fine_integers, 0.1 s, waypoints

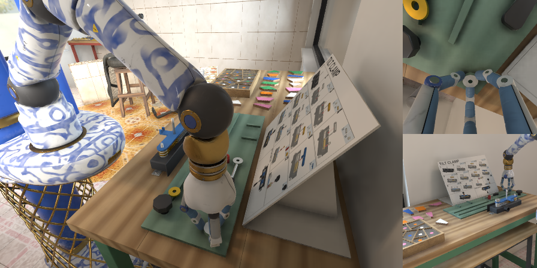R 608 -117 874, -1 0 -100, 100 -1 -1, 24, tips 0 -19 146, 18 10 146, -17 11 147. Base. Camera 704 -356 1246, -34 79 -52, 93 36 -6
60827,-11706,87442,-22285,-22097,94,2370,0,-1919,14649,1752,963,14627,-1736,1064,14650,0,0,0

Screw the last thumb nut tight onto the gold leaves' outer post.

60573,-11556,88814,-22285,-22099,93,894,0,-1100,14357,852,502,14239,-722,453,14191,-36,29,0
